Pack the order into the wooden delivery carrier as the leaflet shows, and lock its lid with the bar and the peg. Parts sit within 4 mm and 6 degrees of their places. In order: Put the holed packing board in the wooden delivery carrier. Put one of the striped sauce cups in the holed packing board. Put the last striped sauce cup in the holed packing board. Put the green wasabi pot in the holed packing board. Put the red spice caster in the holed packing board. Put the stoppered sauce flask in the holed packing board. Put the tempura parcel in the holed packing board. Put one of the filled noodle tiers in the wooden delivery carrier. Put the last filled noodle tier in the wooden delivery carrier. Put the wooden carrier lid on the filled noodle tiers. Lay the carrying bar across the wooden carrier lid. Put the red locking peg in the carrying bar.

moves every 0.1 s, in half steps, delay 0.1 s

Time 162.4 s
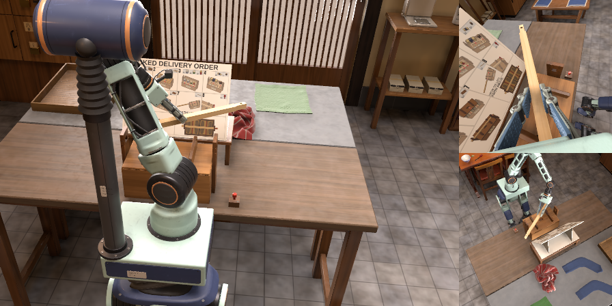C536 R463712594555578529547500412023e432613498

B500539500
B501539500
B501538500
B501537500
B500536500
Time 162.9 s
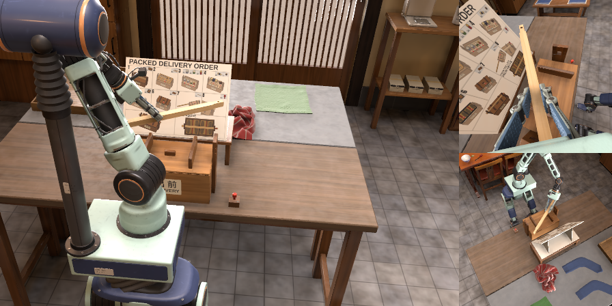C536 R441712596555578529547500412023e411613500

B500535499
B500533499
B501532500
B501530501
B500528500
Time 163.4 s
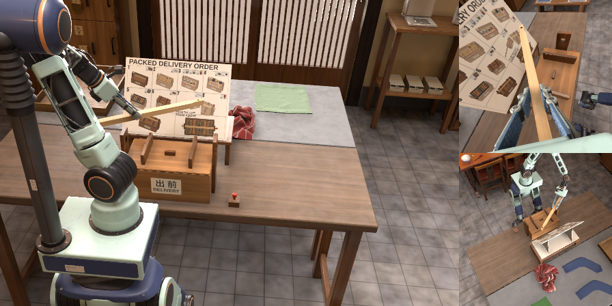C536 R423712597555578529547500412023e392613501

B500526500
B500523500
B500520500
B500518500
B500516500
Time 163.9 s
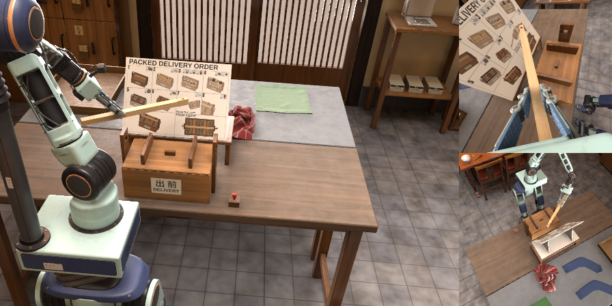C536 R409712598555578529547500412023e378613502

B501514500
B501511500
B500508500
B500505500
hold
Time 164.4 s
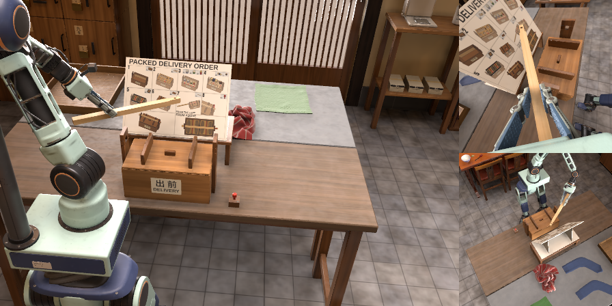C536 R402712599555578529547499412023e371613503

hold
hold
hold
hold
R479506503500504500500
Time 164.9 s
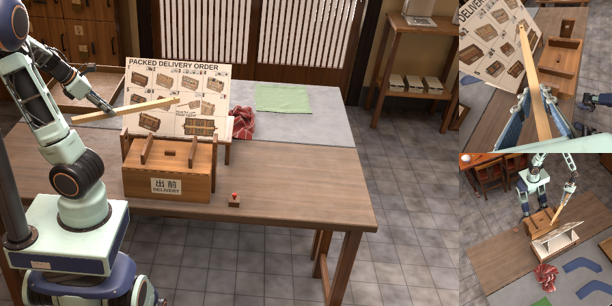C536 R402712599555578529547500412023e371613503

R453512505500508500500
R424520507501512497500
R409526509500516500500
R398530510500518500500
R397532511500518500500
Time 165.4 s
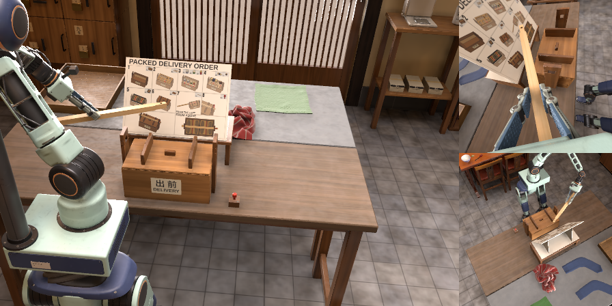C536 R384717601558578522536499407023e360620507

R396532509500516500500
R395532507501518502500
R395534507501520502500
R398534505501520502500
R402532501501520502500
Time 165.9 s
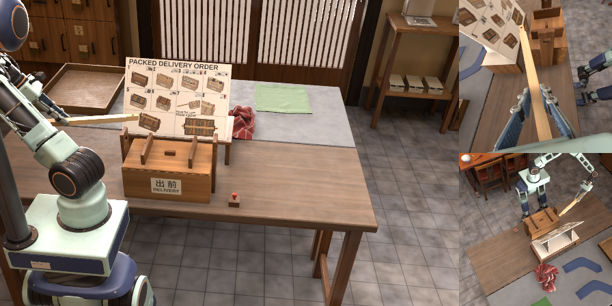C536 R356727603561578510518499402023e344639517

R411530496500522500500
R430526488500522500500
R450522484501520502500
R474514482503518501500
R494510485500514500500
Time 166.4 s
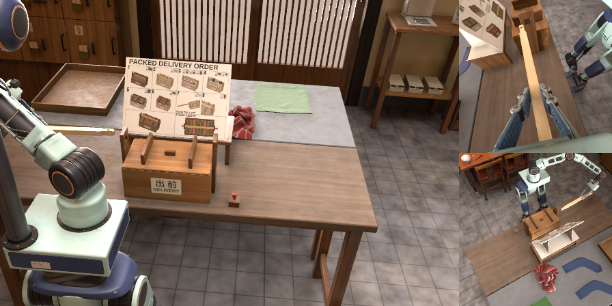C536 R337734600562579498498499400023e337657527

R516506491500508500500
R532502496
R531498499
R521496500
R511498499
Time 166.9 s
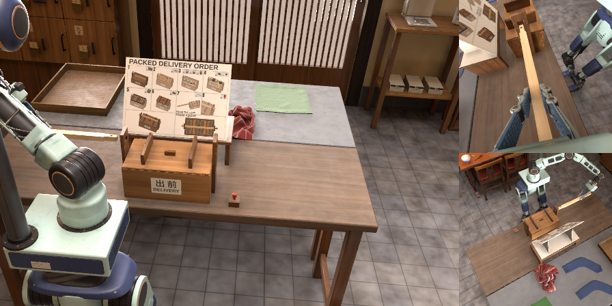C536 R342735598561579495493500400023e338656527

hold
R500500500
hold
hold
hold
hold
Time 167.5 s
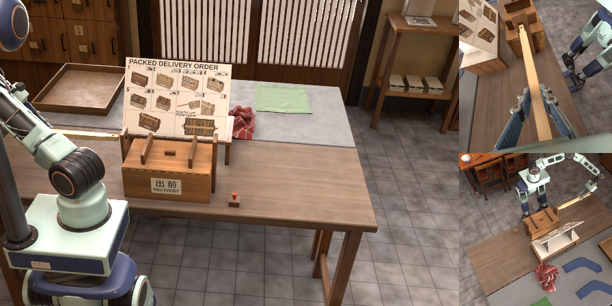C536 R342735598562579495493500400023e338655526

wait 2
R509500500498500501500
R516500500
R520500498
R520500498
R520498498
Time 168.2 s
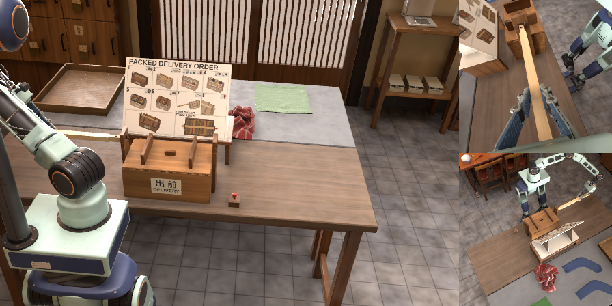C536 R346736598561579495493499400023e339652525

R522498499
R529500498
R536500499
R539500497
R538500498
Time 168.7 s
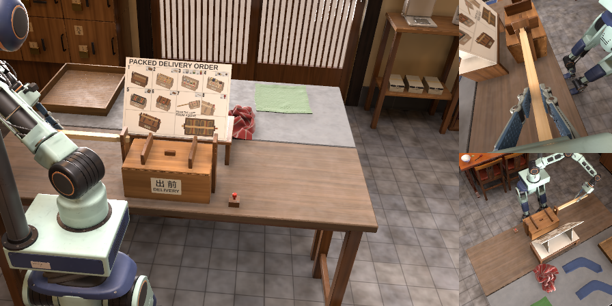C536 R354735598561579495493499400023e340649524

R529500498
R520500498
hold
hold
hold
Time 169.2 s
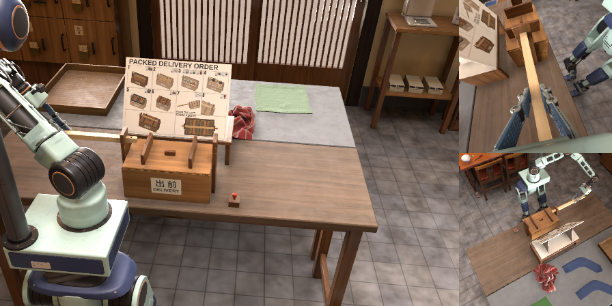C536 R359736597561579495493499400023e342646523

R520500498
R542500498
R564498497
R579498495
R588500495
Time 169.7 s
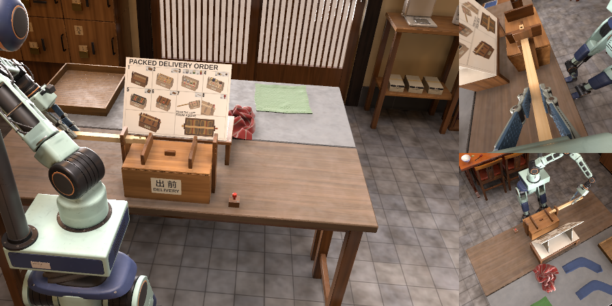C536 R370736596561579495493499400023e344642522

R591500496
R590500494
R586500494
R579500495e516486505
R566500496
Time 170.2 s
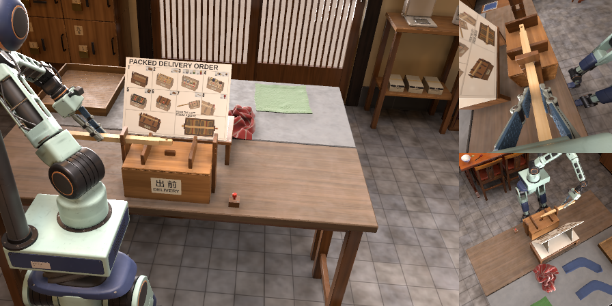C536 R394735595561579495494499400023e351635522

R555502497
R542502498500502500500
R531502499
R522504499
R512504500
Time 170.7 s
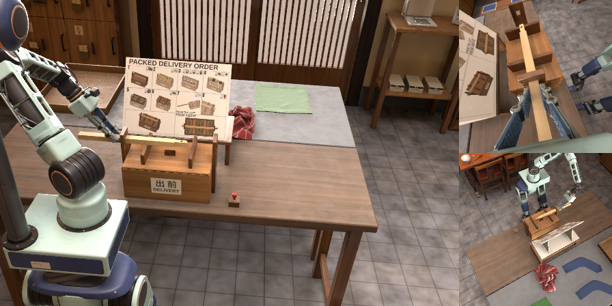C536 R406735594561579495493499400023e354632524

R504504500500500500517
hold
hold
hold
hold
